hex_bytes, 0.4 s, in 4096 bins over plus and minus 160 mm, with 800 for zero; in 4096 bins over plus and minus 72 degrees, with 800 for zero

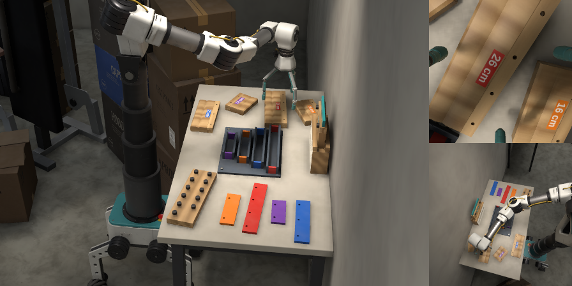R 285 1318 2227, 0 100 0, 100 0 -6, 146, tips 0 -79 199, 69 40 200, -69 39 199. Base. Camera 1381, 0 57 82, 100 0 0

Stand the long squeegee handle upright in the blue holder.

7D77EF8B88008008002AC8008008008008008008008008007FC7FF800
